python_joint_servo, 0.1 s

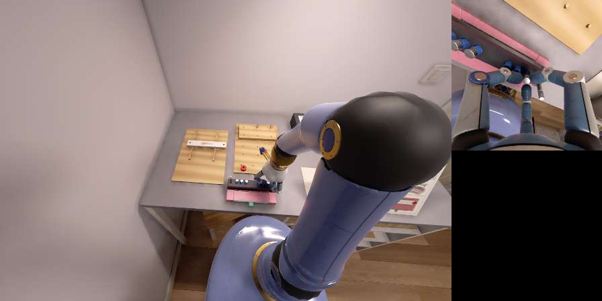R joints -20 8 -20 139 9 32 82, 355 9 73, 3 3 -100, 0 -100 -3, 15, tips 0 -16 132, 14 7 132, -13 7 132. Torso joints 596. Base. Head 5 52. Camera 15 157 704, 62 5 -78, 8 -100 0
arm.servo_j([-0.343, 0.139, -0.355, 2.433, 0.149, 0.552, 1.436])
arm.gripper.move(0.015)
arm.move_thumb(0.000, -0.016, 0.132)
arm.move_index(0.014, 0.007, 0.132)
arm.move_middle(-0.013, 0.007, 0.132)
torso.move(0.596)
base.move(0.000, 0.000, 0.000)
head.move(0.079, 0.902)

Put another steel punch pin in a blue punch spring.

arm.servo_j([-0.355, 0.092, -0.363, 2.423, 0.111, 0.604, 1.474])
arm.gripper.move(0.017)
arm.move_index(0.015, 0.007, 0.132)
arm.move_middle(-0.015, 0.008, 0.132)
head.move(0.079, 0.900)
